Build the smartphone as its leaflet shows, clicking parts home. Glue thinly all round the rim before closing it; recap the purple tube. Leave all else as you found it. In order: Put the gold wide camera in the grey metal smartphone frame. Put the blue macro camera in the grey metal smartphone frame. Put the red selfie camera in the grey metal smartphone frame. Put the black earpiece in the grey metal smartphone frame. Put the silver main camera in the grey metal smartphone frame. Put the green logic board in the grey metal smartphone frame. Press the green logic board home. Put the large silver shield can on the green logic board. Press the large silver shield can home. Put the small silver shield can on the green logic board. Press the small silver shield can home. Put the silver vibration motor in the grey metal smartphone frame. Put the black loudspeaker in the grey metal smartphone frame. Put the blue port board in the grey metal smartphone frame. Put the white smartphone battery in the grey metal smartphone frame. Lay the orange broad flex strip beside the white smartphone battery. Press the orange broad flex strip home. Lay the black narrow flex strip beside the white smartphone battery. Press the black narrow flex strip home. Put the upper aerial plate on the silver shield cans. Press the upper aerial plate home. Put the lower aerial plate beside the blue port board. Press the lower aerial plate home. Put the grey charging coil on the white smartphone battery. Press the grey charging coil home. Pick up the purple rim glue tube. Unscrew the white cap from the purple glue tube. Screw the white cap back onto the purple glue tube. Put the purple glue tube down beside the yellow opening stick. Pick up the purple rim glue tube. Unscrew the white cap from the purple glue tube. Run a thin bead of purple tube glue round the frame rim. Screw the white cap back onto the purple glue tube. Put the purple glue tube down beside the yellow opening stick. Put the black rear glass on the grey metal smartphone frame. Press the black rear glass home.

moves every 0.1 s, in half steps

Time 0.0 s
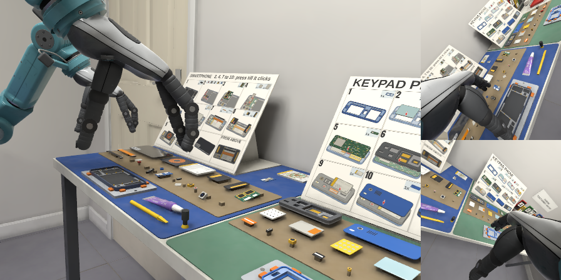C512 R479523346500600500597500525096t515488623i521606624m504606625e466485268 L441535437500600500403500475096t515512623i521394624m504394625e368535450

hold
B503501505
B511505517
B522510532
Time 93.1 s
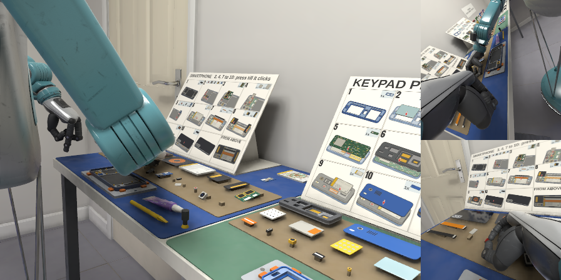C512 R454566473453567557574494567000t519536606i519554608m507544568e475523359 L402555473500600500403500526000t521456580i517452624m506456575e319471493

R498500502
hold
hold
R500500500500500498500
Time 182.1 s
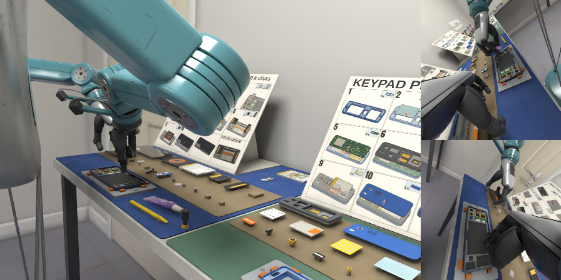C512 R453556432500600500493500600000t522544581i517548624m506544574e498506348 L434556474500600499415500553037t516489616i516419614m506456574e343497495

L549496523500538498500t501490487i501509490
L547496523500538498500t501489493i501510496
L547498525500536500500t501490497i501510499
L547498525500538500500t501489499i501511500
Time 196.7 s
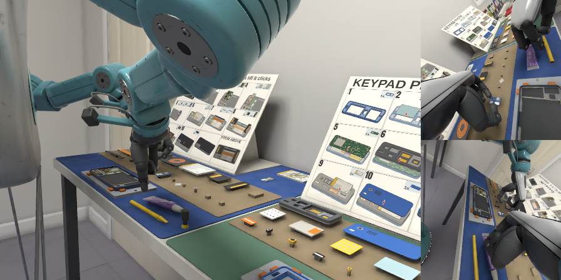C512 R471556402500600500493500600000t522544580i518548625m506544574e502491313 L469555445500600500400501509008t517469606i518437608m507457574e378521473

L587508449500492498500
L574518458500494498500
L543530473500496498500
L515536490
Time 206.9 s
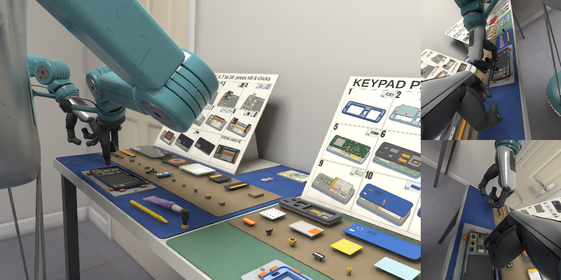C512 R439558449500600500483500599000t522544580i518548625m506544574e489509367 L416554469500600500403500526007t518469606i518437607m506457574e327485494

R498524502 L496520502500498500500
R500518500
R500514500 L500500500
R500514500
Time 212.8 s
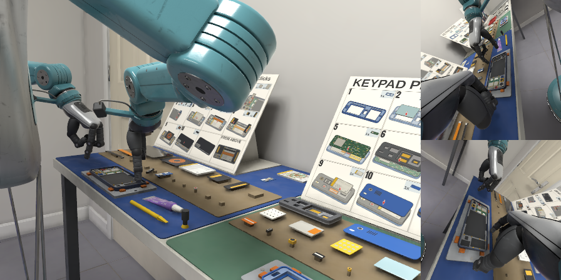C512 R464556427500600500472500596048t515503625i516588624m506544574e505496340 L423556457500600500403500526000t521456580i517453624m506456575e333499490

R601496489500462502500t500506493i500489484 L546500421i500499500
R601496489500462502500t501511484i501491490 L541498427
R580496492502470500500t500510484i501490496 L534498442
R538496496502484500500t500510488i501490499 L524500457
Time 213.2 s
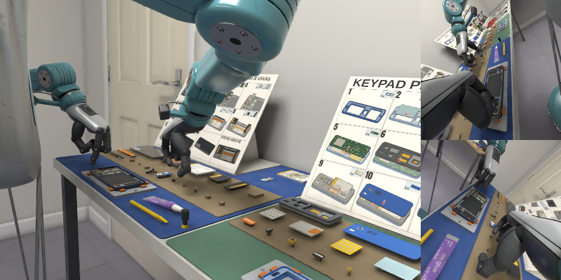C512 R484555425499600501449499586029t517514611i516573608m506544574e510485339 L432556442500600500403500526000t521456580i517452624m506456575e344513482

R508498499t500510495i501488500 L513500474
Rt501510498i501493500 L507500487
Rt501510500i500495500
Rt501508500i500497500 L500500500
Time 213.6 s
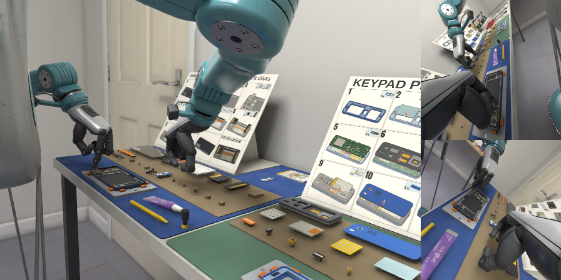C512 R485555425499600501447498585013t517525606i518563608m506544574e511484338 L434556439500600500403500526000t521456580i517452624m506456575e347516480

Rt501507500
Rt500499500
Rt500497499i501497499m500500498
Rt500501500i500499500m499500500
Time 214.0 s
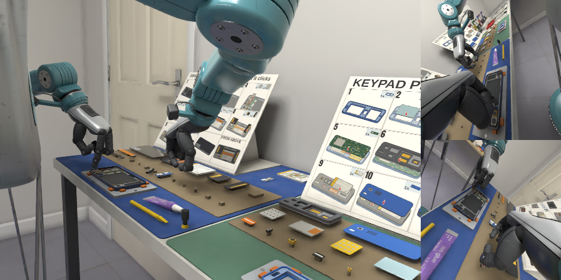C512 R485555425499600501447499585008t517529606i518561608m506544574e511484338 L434556439500600500403500526000t521456580i517452624m506456575e347516480

Rm500500501
Rt500504500m500500501
R518500498500492500500t500500499i500499500
R552500495500480500500t500501499i500498499m500500498
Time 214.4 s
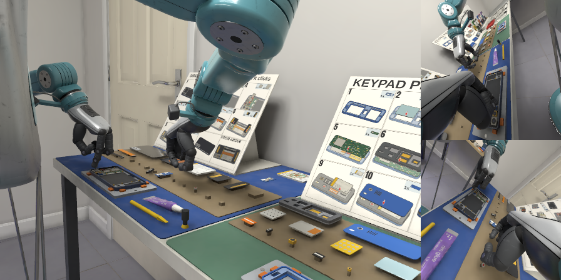C512 R486555425499600501446499584005t517532606i518560608m506544574e511484339 L434556439500600500403500526000t521456580i517452624m506456575e347516480

R560506494500478500500t500499500i500500499m500500501
R538520496500486500500t500502500i500499499m500500499
R514524499500494500500i500501500m500500501
Rt500502501i500501501
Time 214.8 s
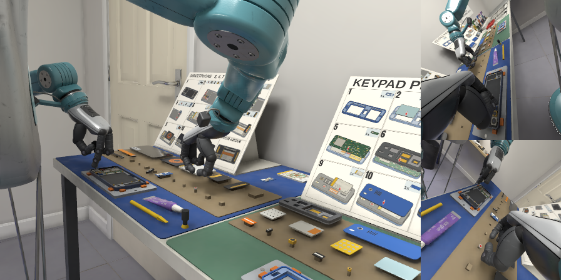C512 R495558424499600501437498577004t517533606i518559607m506543573e510486340 L434556439500600500403500526000t521456580i517452624m506456575e347516480

hold
hold
hold
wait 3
R500516500
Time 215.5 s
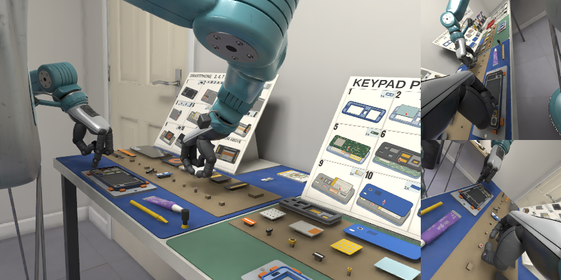C512 R495558424499600501437498577003t517534607i518561608m506543574e510486340 L434556439500600500403500526000t521456580i517452624m506456575e347516480

R500530500e495510509
R500536498500498500500e495512511
R500530498
R500520498
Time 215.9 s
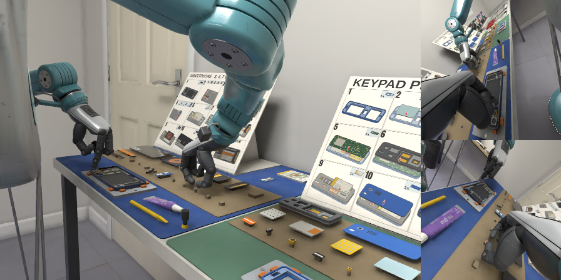C512 R495565424499600501436498577003t517534607i518561608m506543574e509489342 L434556439500600500403500526000t521456580i517452624m506456575e347516480

hold
R500500500
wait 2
Rt500504500i500495500
hold
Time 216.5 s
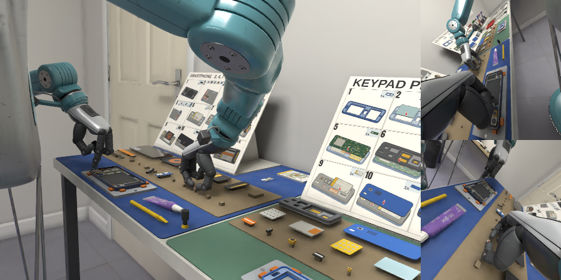C512 R495565424499600501436498577002t517534607i518560608m506543574e508489342 L434556439500600500403500526000t521456580i517452624m506456575e347516480

Ri500495500
Rt500502500i501495500
Ri501495500
Rt500498499i500499499
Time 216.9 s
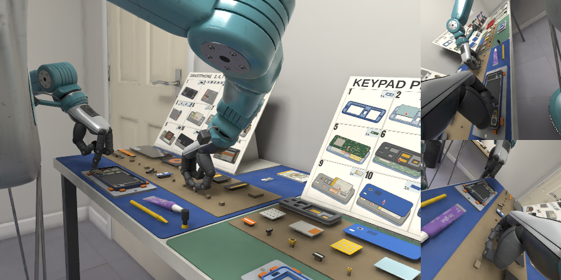C512 R495565424499600501436498577000t517537607i519555609m506543574e509489342 L434556439500600500403500526000t521456580i517452624m506456575e347516480

Rt500500498i500498498m500500498
Ri500499498m500500497
Rt501503499i501497499m500500497
Rm500500497
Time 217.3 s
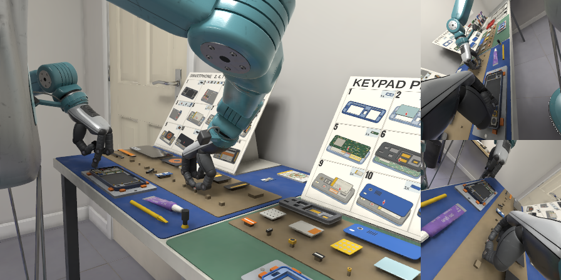C512 R495565424499600501436498577000t517536606i519554608m506544571e509489342 L434556439500600500403500526000t521456580i517452624m506456575e347516480

Rm500500497
Rt500503499i500497499
hold
R500496500 L498500502
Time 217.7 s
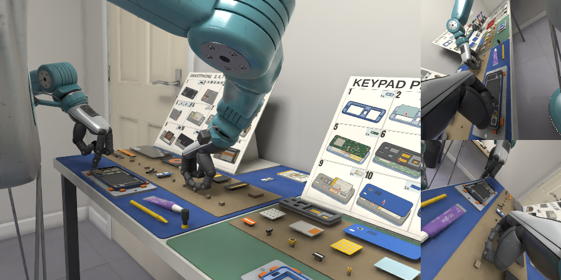C512 R495565424499600501436498577000t517536607i519553608m506544569e509489342 L434556439500600500403500526000t521456580i517452624m506456575e347516480

R500478500 L493500509
R494458501 L488500515
R462454502 L486500518
R428466502 L486500518
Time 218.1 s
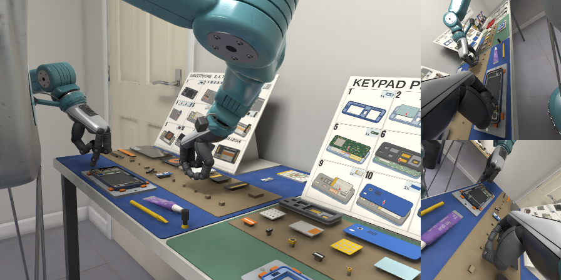C512 R492559424499600501436498577000t517536607i519553608m506543568e510486340 L432556441500600500403500526000t521456580i517452624m506456575e344514482

R404482502
R392492503
R386498504500500502500e497506526
R388502504
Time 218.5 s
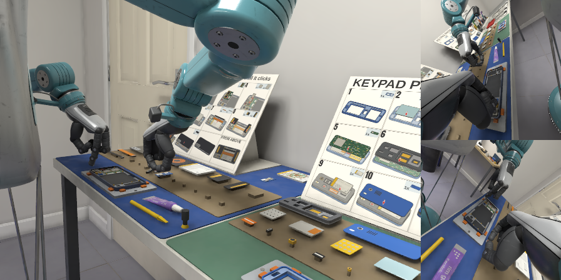C512 R470556424499600501436499577000t517536607i519553608m506543568e510486343 L430556443500600500403500526000t521456580i517452624m506456575e343512483

R398510503
R414520501
R448532501
R480536500
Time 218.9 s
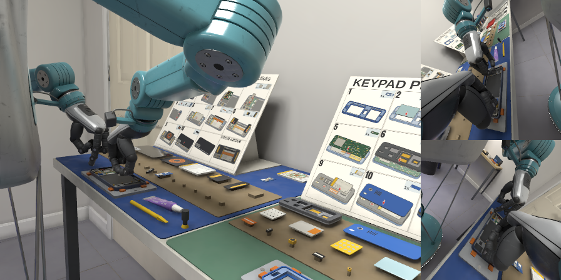C512 R453560425499600501436498577000t517536607i519553608m506543568e506493348 L430556443500600500403500526000t521456580i517452624m506456575e343512483

R498526500
hold
hold
hold
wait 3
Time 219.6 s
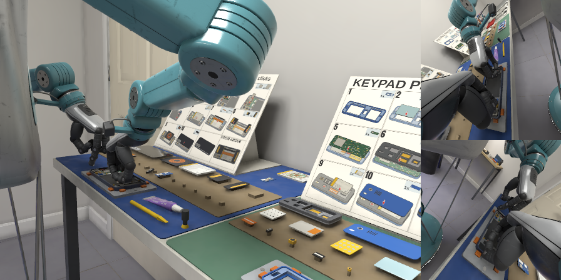C512 R453563425499600501436498577000t517536607i519553608m506543568e506494348 L430556443500600500403500526000t521456580i517452624m506456575e343512483

R500504498
R500510498
R498508498
hold
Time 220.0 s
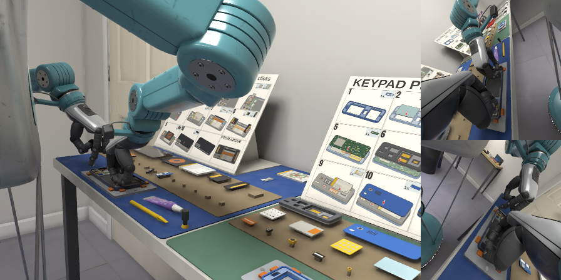C512 R452565424499600501436498577000t517536607i519553608m506543568e505495348 L430556443500600500403500526000t521456580i517452624m506456575e343512483

R500500500
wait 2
Rt500501499i500499499
Rt501500500i500499500
Rt500499500i500501500
Rt500498500i500502500
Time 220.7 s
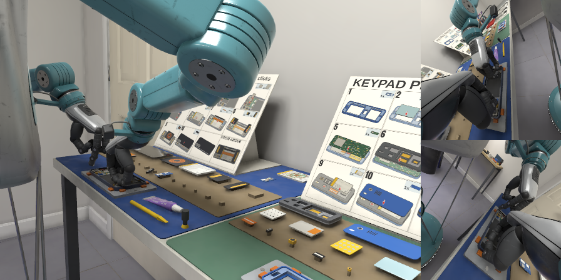C512 R452565424499600501436498577000t518536607i519553608m506543568e505495348 L430556443500600500403500526000t521456580i517452624m506456575e343512483

Rt500497500i500503500
Rt500497500i499506500m500500502
Rt500499500m500499503
Rm500500505
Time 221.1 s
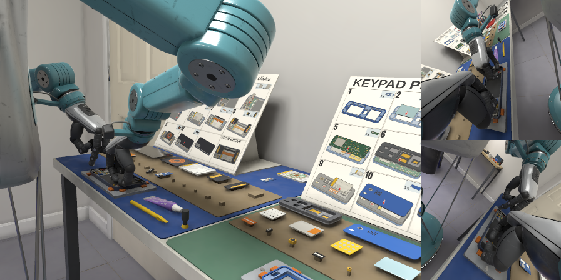C512 R452565424499600501436498577003t518533607i518559608m506543570e505495348 L430556443500600500403500526000t521456580i517452624m506456575e343512483

Rt500501500m500500502
Rm500500502
Rm500501502
hold
R500492500i500500499
R500480500
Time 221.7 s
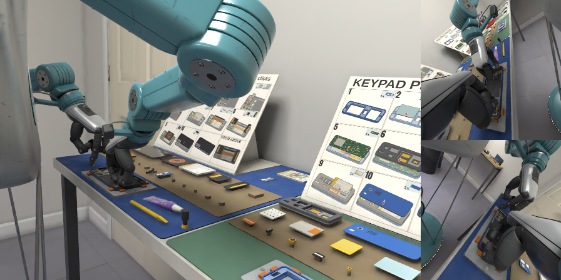C512 R452564424499600501436498577003t518534607i518560608m507544574e505495348 L430556443500600500403500526000t521456580i517452624m506456575e343512483

R500472500
R500470500
R500476500
hold
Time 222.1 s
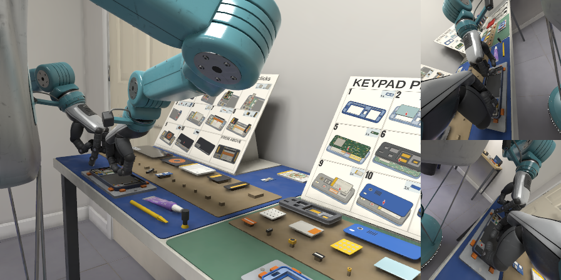C512 R452558424499600501436498577003t518534607i518560608m506544574e507492348 L430556443500600500403500526000t521456580i517452624m506456575e343512483

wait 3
R500500500
hold
hold
R506498517499498494500t500498500i500502500 L489500513
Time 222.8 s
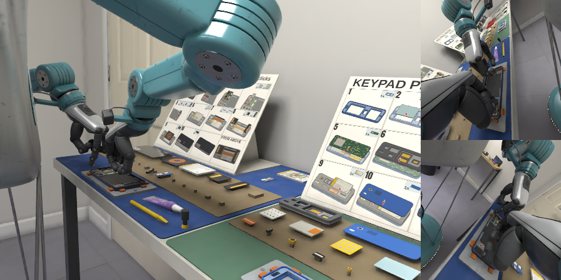C512 R452558425499600501436498577003t518534607i518560608m506544574e507492348 L430556443500600500403500526000t521456580i517452624m506456575e343512483

R514496539501494486500 L481500526
R521494564502488480500t500498500 L472500537
R526492578501484474500 L470500539
R529490587501484470500e485470592 L471500533
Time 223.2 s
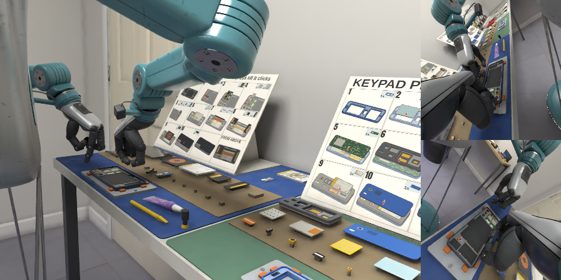C512 R458557438515599503430509571006t518532606i518562608m506544574e505490360 L424556450500600500403500526000t521456580i517452624m506456575e337505487

R532492591503484468500e479470591 L478500524
R529494585503484470500e474474581 L489500513
R524496574503484476500
R515510547502490484500
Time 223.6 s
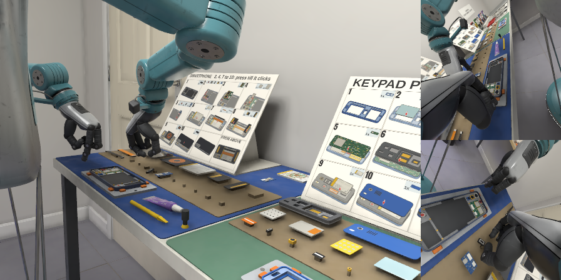C512 R464556455533594507425521563006t518532606i518562608m506544574e500484377 L422556452500600500403500526000t521456580i517452624m506456575e333501488

R508522521
R503520506
hold
hold
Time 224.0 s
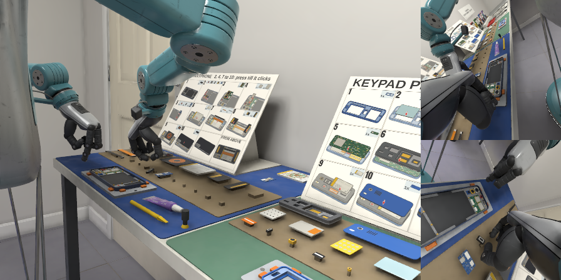C512 R464559457534594507425522563006t518532606i518562608m506544574e498486379 L422556452500600500403500526000t521456580i517452624m506456575e333501488

L502500498
L509500489
L520502476
L532500460
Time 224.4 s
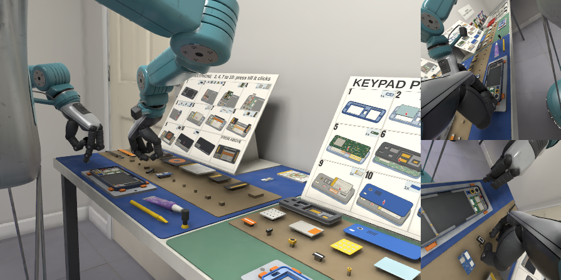C512 R464559457534594508425522563006t518532606i518562608m506544574e498486379 L425556449500600500403500526000t521456580i517452624m506456575e336504487

L539500450
L541500447
L537500452
L530500463
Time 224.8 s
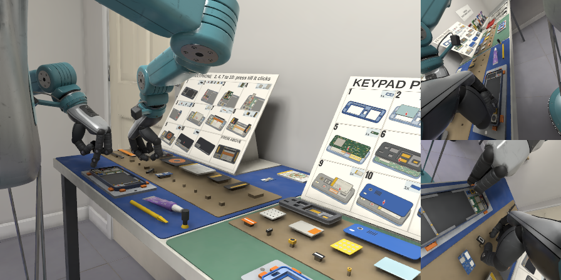C512 R464559457534594508425522563006t518532606i518562608m506544574e498486379 L433556439500600500403500526000t521456580i517452624m506456575e346515481

L521500474
L511498487500500498500
hold
hold
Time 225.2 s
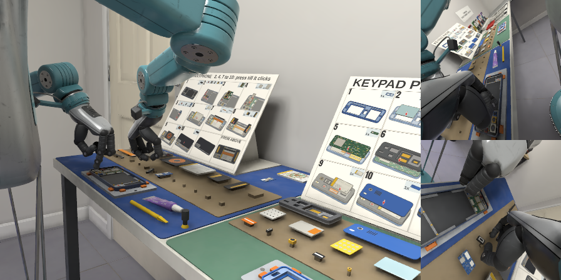C512 R464559457534594508425522563006t518532606i518562608m506544574e498486379 L435556436500600500403500526000t521456580i517452624m506456575e349518478

hold
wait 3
R500514502492498497500
R503528506483498496500
R501532506486498497500
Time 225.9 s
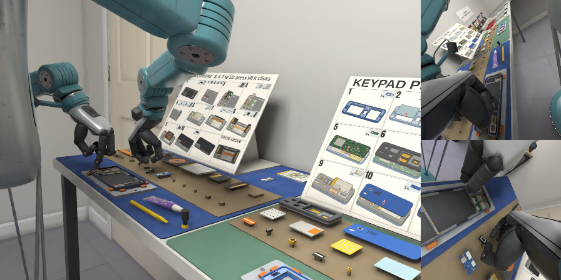C512 R465562457536593503425527561006t518532606i518562608m506544574e496486382 L435556436500600500403500526000t521456580i517452624m506456575e349518478

R500528502
R500518498
R500506500
hold
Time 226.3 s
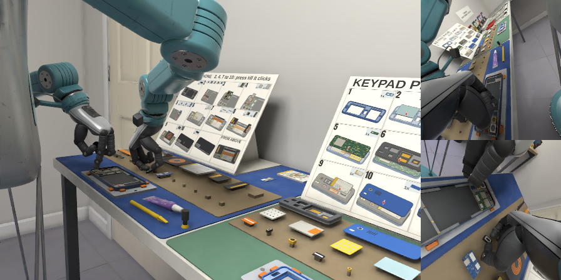C512 R465565457536593500425529560006t518532606i518562608m506544574e494488384 L435556436500600500403501526000t521456580i517452624m506456575e349518478

hold
hold
Rt500505500i500495500
hold
Ri500495500
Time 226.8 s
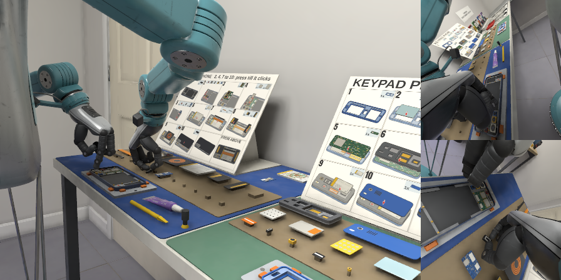C512 R465565457536593500425529560001t518536607i518559608m506544574e494488384 L435556436500600500403501526000t521456580i517452624m506456575e349518478

Ri501495500
Rt500498499i500498499m500500499
Rt500499498m500500497
Rt500502498i500497498
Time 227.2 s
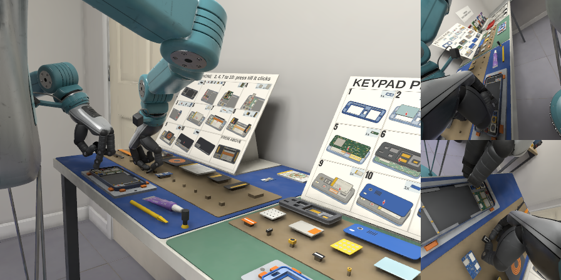C512 R465565457536593500425529560002t517534606i518557608m507544573e494488384 L435556436500600500403501526000t521456580i517452624m506456575e349518478

Ri500498499m500500497
Rm500500497
Rm500500497
hold
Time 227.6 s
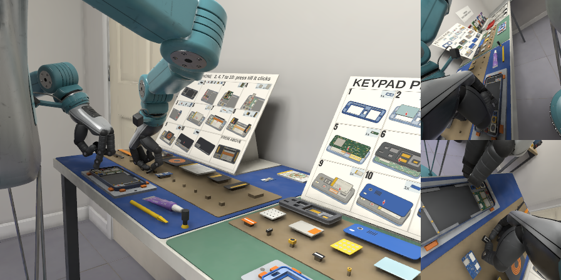C512 R465565457536593500425529560001t517534606i518557608m507544569e494488384 L435556436500600500403501526000t521456580i517452624m506456575e349518478

R500496500 L498500502
R500478500 L493500509
R500460496500502502500 L488500515
R493456473501506508500 L486502518
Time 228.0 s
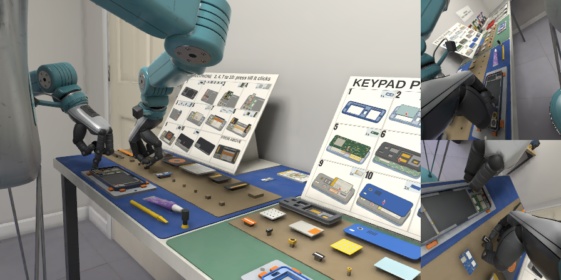C512 R464560457535594500425528560001t517534606i518557608m507544569e495486383 L434556439501600500403501526000t521456580i517452624m506456575e347517479

R486462445502510516500 L488502515
R482476421502516524500e546498423 L493500509
R478492408503518530500e542510405
R475500400503520532500e535520392
